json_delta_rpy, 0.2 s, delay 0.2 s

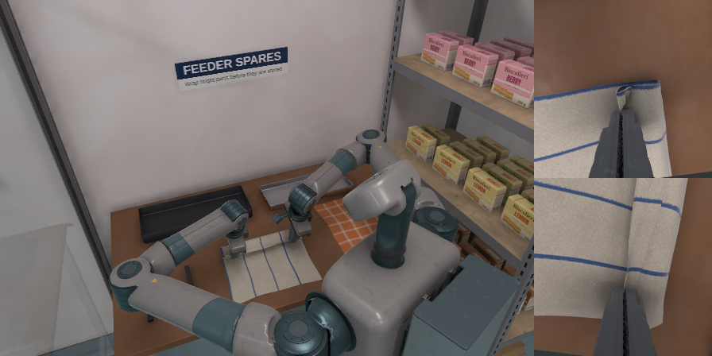R 516 -164 35, 31 -12 -94, 87 -36 33, 2. L 599 37 38, 31 -13 -94, 87 -36 33, 2. Base. Camera -246 558 1024, 64 -52 -57, -65 -76 -4

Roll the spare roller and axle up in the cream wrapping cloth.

{"right": {"position": {"x": 0.2, "y": -0.5, "z": -0.6}}, "left": {"position": {"x": 0.5, "y": 0.3, "z": -0.4}}}
